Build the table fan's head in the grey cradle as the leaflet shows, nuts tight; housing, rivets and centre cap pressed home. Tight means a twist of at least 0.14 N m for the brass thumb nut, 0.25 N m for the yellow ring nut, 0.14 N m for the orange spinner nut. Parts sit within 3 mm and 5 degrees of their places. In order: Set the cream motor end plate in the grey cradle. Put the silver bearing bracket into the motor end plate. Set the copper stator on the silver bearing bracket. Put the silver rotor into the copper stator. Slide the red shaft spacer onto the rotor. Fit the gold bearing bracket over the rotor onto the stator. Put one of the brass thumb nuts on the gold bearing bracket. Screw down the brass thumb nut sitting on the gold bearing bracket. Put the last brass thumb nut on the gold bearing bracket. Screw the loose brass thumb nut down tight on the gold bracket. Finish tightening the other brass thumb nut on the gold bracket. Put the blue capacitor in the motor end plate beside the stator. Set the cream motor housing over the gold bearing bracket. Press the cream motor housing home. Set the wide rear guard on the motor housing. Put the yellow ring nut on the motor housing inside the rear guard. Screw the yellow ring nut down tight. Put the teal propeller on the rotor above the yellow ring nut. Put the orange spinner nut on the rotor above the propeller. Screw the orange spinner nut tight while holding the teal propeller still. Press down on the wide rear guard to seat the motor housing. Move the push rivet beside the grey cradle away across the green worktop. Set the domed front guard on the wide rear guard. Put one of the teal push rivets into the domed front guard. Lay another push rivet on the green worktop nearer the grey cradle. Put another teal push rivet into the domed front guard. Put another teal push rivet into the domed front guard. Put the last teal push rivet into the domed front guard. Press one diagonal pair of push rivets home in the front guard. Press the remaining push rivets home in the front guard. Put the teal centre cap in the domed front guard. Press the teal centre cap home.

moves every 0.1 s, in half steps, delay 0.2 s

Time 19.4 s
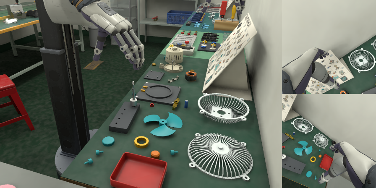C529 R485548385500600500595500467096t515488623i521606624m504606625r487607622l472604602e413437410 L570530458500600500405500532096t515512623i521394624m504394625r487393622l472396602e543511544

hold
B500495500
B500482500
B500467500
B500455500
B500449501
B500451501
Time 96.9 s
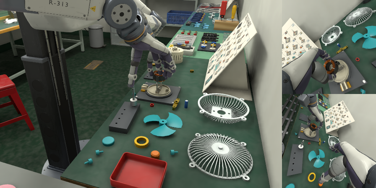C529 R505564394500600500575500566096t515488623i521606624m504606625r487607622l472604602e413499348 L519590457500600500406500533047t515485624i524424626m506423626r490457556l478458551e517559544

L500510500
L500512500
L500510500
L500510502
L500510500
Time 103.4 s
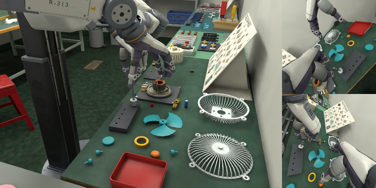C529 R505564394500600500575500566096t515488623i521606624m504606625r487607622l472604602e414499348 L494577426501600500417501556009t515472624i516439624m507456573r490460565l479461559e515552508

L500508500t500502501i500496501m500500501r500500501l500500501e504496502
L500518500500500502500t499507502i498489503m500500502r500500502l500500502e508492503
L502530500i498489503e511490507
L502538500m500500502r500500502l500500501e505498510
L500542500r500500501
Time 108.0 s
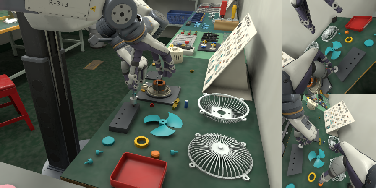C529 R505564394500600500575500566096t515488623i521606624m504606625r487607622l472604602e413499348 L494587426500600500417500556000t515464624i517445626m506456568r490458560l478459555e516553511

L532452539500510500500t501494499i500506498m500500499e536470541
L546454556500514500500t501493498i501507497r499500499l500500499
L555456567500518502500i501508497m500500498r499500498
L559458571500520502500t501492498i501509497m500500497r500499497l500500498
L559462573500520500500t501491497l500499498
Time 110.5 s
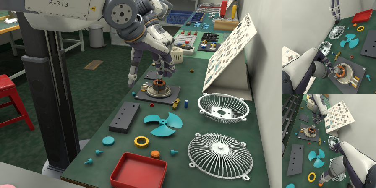C529 R505564394500600500575500566096t515488623i521606624m504606625r487607622l472604602e413499348 L519577457505600497436506577000t515463624i516446626m506455563r490457556l478458551e526544556

L500510500
L500512500
L500512500
L500510500
L500510500
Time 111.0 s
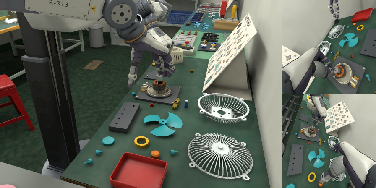C529 R505564394500600500575500566096t515488623i521606624m504606625r487607622l472604602e413499348 L518580457505600497436506577000t515463624i516446626m506455563r490457556l478458551e525545557

L500510500
L500510500
L500510500
L500512500
L500512500
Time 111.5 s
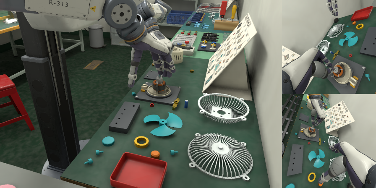C529 R505564394500600500575500566096t515488623i521606624m504606625r487607622l472604602e413499348 L519583457505600497436506577000t515463624i516446626m506455563r490457556l478458551e524546557

L498512502
L498510500e502498500
L500510500
L502510500
L500510500
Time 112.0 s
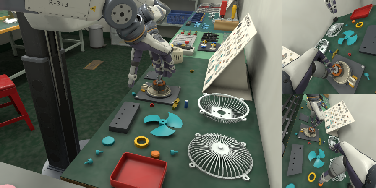C529 R505564394500600500575500566096t515488623i521606624m504606625r487607622l472604602e413499348 L518586457505600497436506577000t515463624i516446626m506455563r490457556l478458551e523547558

L500510500
Lt502492498m500500499
hold
L500500500
L500500500
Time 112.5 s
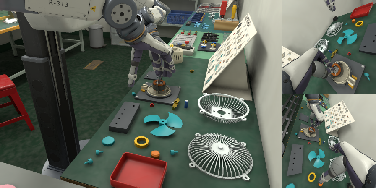C529 R505564394500600500575500566096t515488623i521606624m504606625r487607622l472604602e413499348 L519588457505600497436506577000t515463624i516446626m507455563r490457556l478458551e523548558

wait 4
Lt501495499i501506498
Lt500499500i500501500
Lt500501500i500498500
Lt500503500i499496500
Lt500506499i499492499m500500501r500501501l500500501
Lt500506499m500501505r500502503l501502504
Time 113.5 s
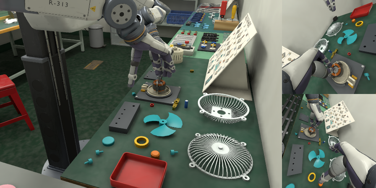C529 R505564394500600500575500566096t515488623i521606624m504606625r487607622l472604602e413499348 L519588457505600497436506577000t515465625i516445626m507455563r490457556l478458551e523548558

Lt500502500m500501504r500501503l500501503
Li500498500m500501507r500502506l500501504
L500498500m500500504r500501505
L500492500m500499504r500500504l501502504
L500480500m500500502r500500503
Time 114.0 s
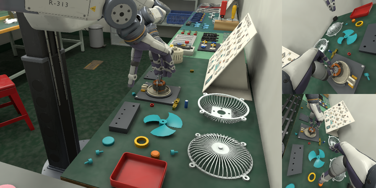C529 R505564394500600500575500566096t515488623i521606624m504606625r487607622l472604602e413499348 L519588457505600497436506577008t515469624i515437625m507456567r490459560l478459554e523548558

L500458500m500500502l501501503
L500442500m499500502
L500444500m499500502r500500501
L500458500
L500478500m500500502
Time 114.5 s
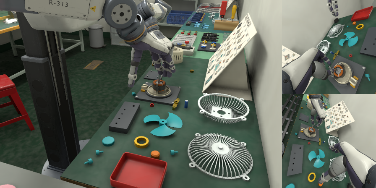C529 R505564394500600500575500566096t515488623i521606624m504606625r487607622l472604602e413499348 L519581457505600497436506577007t515469624i516437625m507456572r490460565l479461559e525545557

Lm500500501
hold
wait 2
Lt500507501i499492502
Lt499521502i498477502
Lt500535500i500466500
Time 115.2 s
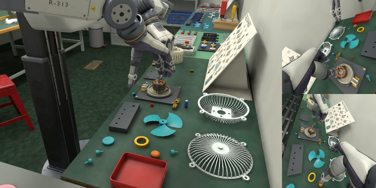C529 R505564394500600500575500566096t515488623i521606624m504606625r487607622l472604602e413499348 L518575457505600497436506577007t515469624i516437625m506456574r490459566l479461559e526543556

Lt500536498i500466497
Lt501525496i501478496
hold
Lt500504499
hold
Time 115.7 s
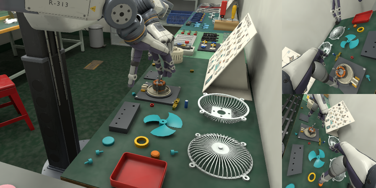C529 R505564394500600500575500566096t515488623i521606624m504606625r487607622l472604602e413499348 L518575457505600497436506577069t515510623i515396624m506456574r490459566l479461559e526543556

Lt501501500
L500500498502498500500t500487502i500515502
L497504490502494500500t500484501i500517499
L494512478500486502500t500485499i500515496
L489524465500476504500t500491494i500512486
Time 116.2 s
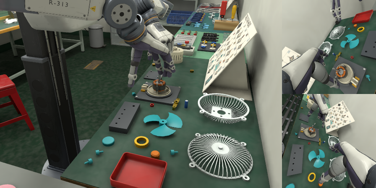C529 R505564394500600500575500566096t515488623i521606624m504606625r487607622l472604602e413499348 L518575457505600498436505576062t516506624i515402625m506456574r490459566l479461559e526543556

L486530455502468504500t500490487i501511484e493528424
L483534449502466502500t500490484i501511488
L483536447502464502500t500489488i501510495
L483546447500464504500t501488493i501510499
L483556451500466504500t501490498i501505500
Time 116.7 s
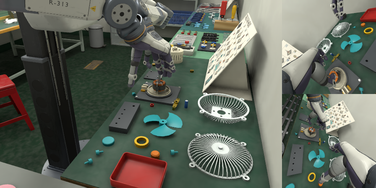C529 R505564394500600500575500566096t515488623i521606624m504606625r487607622l472604602e413499348 L515582447503600499419503559031t516486611i516424608m506456574r490459566l479461559e525549541

L486572457500468502500t501496499i501504500
L489574465500474502500i500502500e465532455
L492560477500482500500t500501500
L497536486500490500500t500497500
L497516494t500500499i500501500
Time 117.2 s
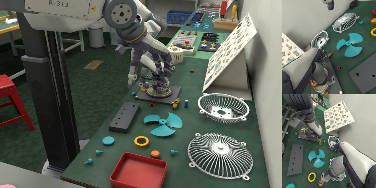C529 R505564394500600500575500566096t515488623i521606624m504606625r487607622l472604602e413499348 L512598436500600501406500535017t517477607i517432608m506456574r490459566l479461559e516559524

Lt500498499i500503499m500500499r500500499l500500499
L500500500t500500499i500501500m500500501r500500501l500500501
Lt500497500i500503499m500500499r500500499l500500499
Li500499500m500500501r500500501l500500501
L500506500
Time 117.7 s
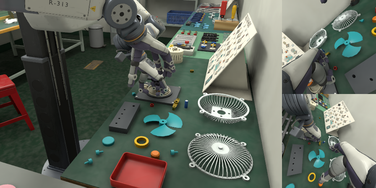C529 R505564394500600500575500566096t515488623i521606624m504606625r487607622l472604602e413499348 L511601434500600501405500532015t517475606i517434608m506456574r490460566l479461559e513561521

L500514500
L500526500
L500536500498500500500
L500540500
L500540500
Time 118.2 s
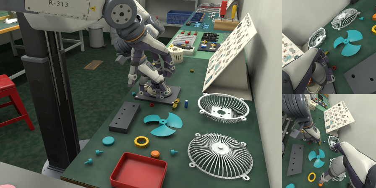C529 R505564394500600500575500566096t515488623i521606624m504606625r487607622l472604602e413499348 L511605434500600501405500532013t517473606i517433608m506456574r490459566l478461560e513562522

L500528500
L500516500
L500508500
hold
hold
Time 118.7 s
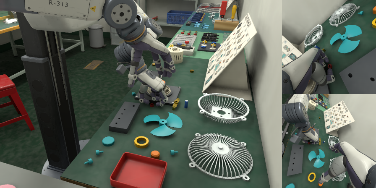C529 R505564394500600500575500566096t515488623i521606624m504606625r487607622l472604602e413499348 L511612434500600500405500532013t517473606i517433608m506456574r490459566l478461560e510564523

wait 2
L500502500
Lt501496500i501505500
hold
Li500505500
Lt500498500i500505500
Lt500498500i500505500
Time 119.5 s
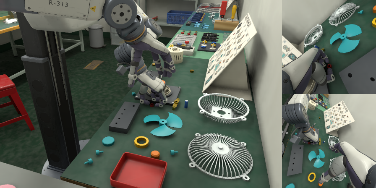C529 R505564394500600500575500566096t515488623i521606624m504606625r487607622l472604602e413499348 L511613434500600500405500532009t517470606i518436608m506456574r490459566l478461560e510565523

Li501505500
Lt500497500i500503500
Lt500500499i500502499m500500499r500500499l500500499
L500502500t500499499i500502498m500500497r500500497l501500497
hold
Lt501497499i501504498m500500497r500500497
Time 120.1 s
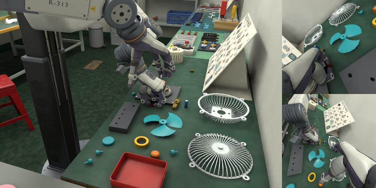C529 R505564394500600500575500566096t515488623i521606624m504606625r487607622l472604602e413499348 L511613434500600500405500532004t517468606i518441608m506456574r490459566l478461559e510565523

Lm500500497r500500497l500500497
L500502500m500500497
Lt500498499m500500497r499500497l500499498
hold
hold
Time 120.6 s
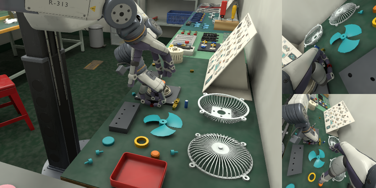C529 R504564394500600500575500566096t515488623i521606624m504606625r487607622l472604602e413499348 L511613434500600500405500532003t518467606i519441608m506456568r490460561l479461555e510565523

Lm500500499r500499499l500499499
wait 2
L500500500
L500494500
L500478500
L500458500
L503434506500502500500
L505414512500506500500i500504499e528470503
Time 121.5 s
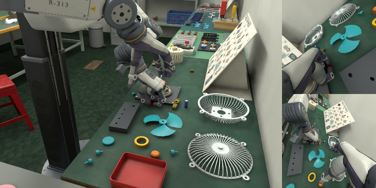C529 R505564394500600500575500566096t515488623i521606624m504606625r487607622l472604602e413499348 L511611434500600500405500532003t518467606i519441608m506456567r490459559l478459553e511564523

L511404525500510500500i500503499l501500501e538462516
L516404541502514500500r500500501e541460532
L522414556502520500500i501504498e542460556
L525428568500524500500r500499500
L525450574500526500500l500500499
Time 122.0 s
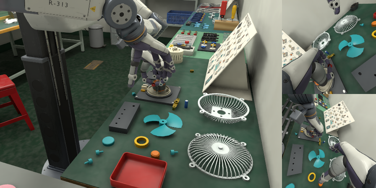C529 R505564394500600500575500566096t515488623i521606624m504606625r487607622l472604602e413499348 L513590439500600500408500538003t518467606i518442608m506456567r490459559l479459554e518557527

L525472572500524500500
L519492552500518502500r500500499
L511504529500510502500t499499499i500503498r500501500
L503506512m500500501l500500501
L500504502502502500500
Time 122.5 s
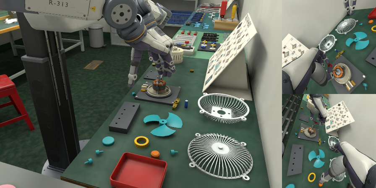C529 R505564394500600500575500566096t515488623i521606624m504606625r487607622l472604602e413499348 L519579456500600499417500556003t518467606i519442608m506456567r490458559l479459553e524550548

Lr500500501
hold
hold
hold
L502500500504500504500
L502500500507500507500
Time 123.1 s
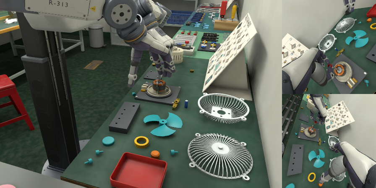C529 R505564394500600500575500566096t515488623i521606624m504606625r487607622l472604602e413499348 L519580458500600500418500558003t518467606i518442608m506456567r490459560l478459554e523550550

L502502500509500507500
L502502502509500505500
hold
L500502500502500502500
L500506500
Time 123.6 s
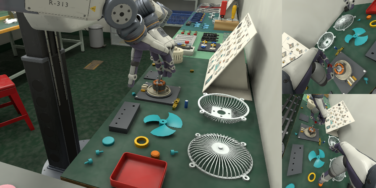C529 R505564394500600500575500566096t515488623i521606624m504606625r487607622l472604602e413499348 L520580458495600506419493558003t518467606i518442608m506456567r490459560l478459554e524549548

L500510500
L500512500
L500512500
L500512500
L500512500
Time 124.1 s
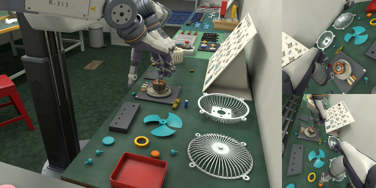C529 R505564394500600500575500566096t515488623i521606624m504606625r487607622l472604602e413499348 L520582458495600507419492558003t518467606i518442608m506456567r490459560l478459554e524549548

L500514500e500498504
L500512500
L500512500
L500512500
L500512500
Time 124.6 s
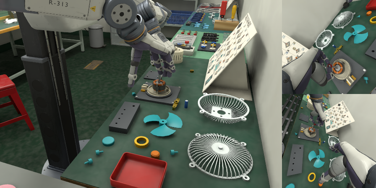C529 R505564394500600500575500566096t515488623i521606624m504606625r487607622l472604602e413499348 L520585458495600507419492558003t518467606i518442608m506456567r490459560l478459554e523550549

L500512500
L500512500
L500512500
L500512500
L500512500
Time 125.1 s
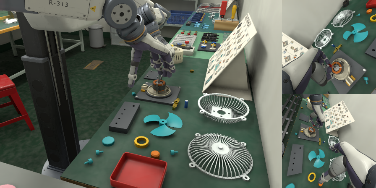C529 R505564394500600500575500566096t515488623i521606624m504606625r487607622l472604602e413499348 L520588458495600507419492558003t518467606i518442608m506456567r490459560l478459554e523551549

L500512500
L500512500
L500512500
L500512500
L500512500
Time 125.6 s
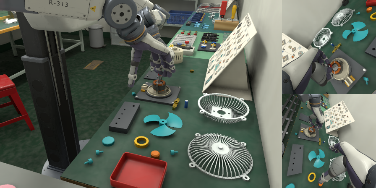C529 R505564394500600500575500566096t515488623i521606624m504606625r487607622l472604602e413499348 L520591458495600507419492558003t518467606i518442608m506456567r490459560l478459554e522552550

L500512500
L500512500
L500512500
L500512500
L500512500
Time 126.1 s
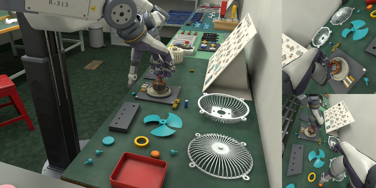C529 R505564394500600500575500566096t515488623i521606624m504606625r487607622l472604602e413499348 L520594458495600507419492558003t518467606i518442608m506456567r490459560l478459554e521553550

L500512500
L500512500
L500512500
L500510500
L500510500
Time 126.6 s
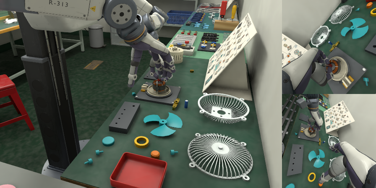C529 R505564394500600500575500566096t515488623i521606624m504606625r487607622l472604602e413499348 L520597458495600507419492558003t518467606i518442608m506456567r490459560l478459554e520555551

L500508500
hold
hold
hold
Li500502499
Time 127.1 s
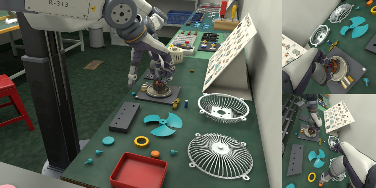C529 R505564394500600500575500566096t515488623i521606624m504606625r487607622l472604602e413499348 L519599458495600507419492558003t518467606i518442608m506456567r490459560l478459554e519556551

Lt500499500i500501500
Lt500502500i500498500
Lt500505501i499496500
Lt500504500
Lt500501500
Li500497501
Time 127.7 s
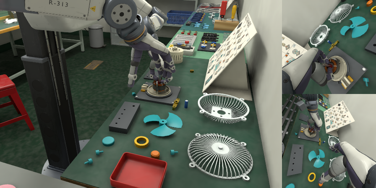C529 R505564394500600500575500566096t515488623i521606624m504606625r487607622l472604602e413499348 L519599458495600507419492558006t518470607i518440608m506456567r490459560l478459554e519556551

hold
L500498500
L500494500
L500482500i499499500
L500464500m500500502r500500502l500500501
L500446498m500500504r500501503l500500502e519476490
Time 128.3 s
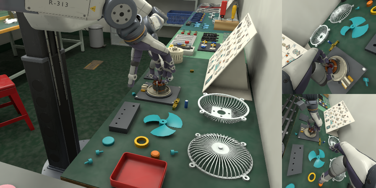C529 R505564394500600500575500566096t515488623i521606624m504606625r487607622l472604602e413499348 L519599458495600507419492557008t518470606i518437608m506456568r490459560l478459554e519555551

L502434498m500500505r500502503
L500430500m500500504r500501503l500500502
L500430500
L500436500m500500502r500500502l500500502
L500452500
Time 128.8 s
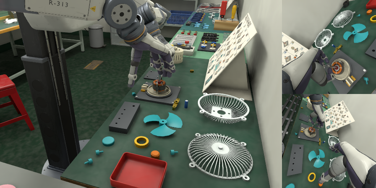C529 R505564394500600500575500566096t515488623i521606624m504606625r487607622l472604602e413499348 L520585458495600507419492557008t518470606i518436608m506457572r490460564l478459556e523550549

L500472500r500500501l501501502
L500488500
Ll501501501
hold
hold
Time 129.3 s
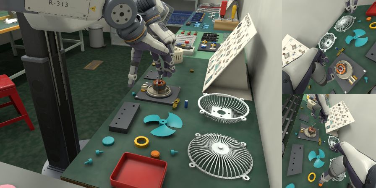C529 R505564394500600500575500566096t515488623i521606624m504606625r487607622l472604602e413499348 L520575458495600507419492558008t518470606i518436608m506457574r490460566l479460559e526546546

Lt500501501i500499502
Lt500507509i498491510
Lt501519517i497475517
Lt500532516i497466513
Lt498533509i500472506
Lt498523501i501485499
Lt498512498i501493498
Lt498506499i500496499
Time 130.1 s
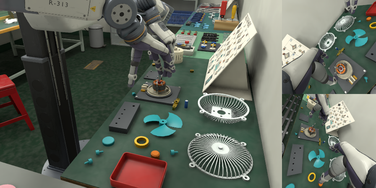C529 R505564394500600500575500566096t515488623i521606624m504606625r487607622l472604602e413499348 L520575458495600507419492558055t518500625i514402625m506457574r490460566l479461559e526546546

Lt499503499
hold
L502500500500498500500t500488502i500512502
L503500494498494502500t500485502
L509500487496486502500t500486501i500513501
